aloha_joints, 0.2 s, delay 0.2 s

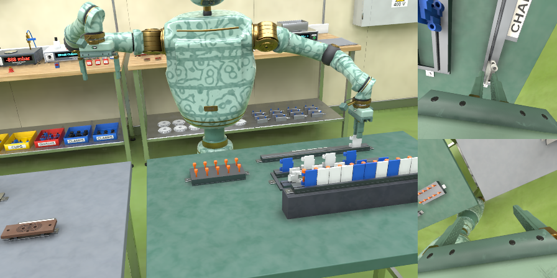R joints 108 71 -77 110 -136 148 163, 382 -370 1240, 0 0 -100, 0 -100 0, 110. L joints -40 64 35 97 100 -97 -57, 253 595 925, -1 -1 -100, -98 -19 1, 16. Torso joints 413. Camera 1748 113 1590, -91 -7 -41, -6 100 -6
[-0.702, 1.122, 0.607, 1.694, 1.745, -1.695, -0.999, 0.14, 1.887, 1.234, -1.352, 1.916, -2.370, 2.579, 2.838, 1.00, 0.413]

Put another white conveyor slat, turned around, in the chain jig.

[-0.734, 1.147, 0.667, 1.728, 1.795, -1.743, -0.924, 0.14, 1.887, 1.233, -1.352, 1.915, -2.370, 2.578, 2.838, 1.00, 0.413]
